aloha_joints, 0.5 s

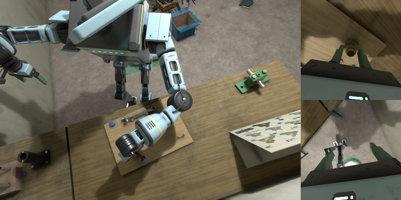R joints 139 77 -80 127 112 -110 54, 353 -355 247, 0 0 -100, 0 -100 0, 110. L joints 100 27 -66 77 70 -100 96, 603 186 50, 1 0 -100, 79 -62 1, 44. Torso joints 385. Base. Camera 705 358 973, -40 -14 -91, -16 98 -8
[1.751, 0.474, -1.154, 1.343, 1.229, -1.749, 1.680, 0.40, 2.422, 1.344, -1.396, 2.210, 1.959, -1.925, 0.946, 1.00, 0.385, 0.000, 0.000, 0.000]

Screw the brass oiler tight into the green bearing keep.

[1.752, 0.474, -1.153, 1.343, 1.229, -1.750, 1.680, 0.21, 2.422, 1.344, -1.396, 2.210, 1.959, -1.925, 0.946, 1.00, 0.385, 0.000, 0.000, 0.000]
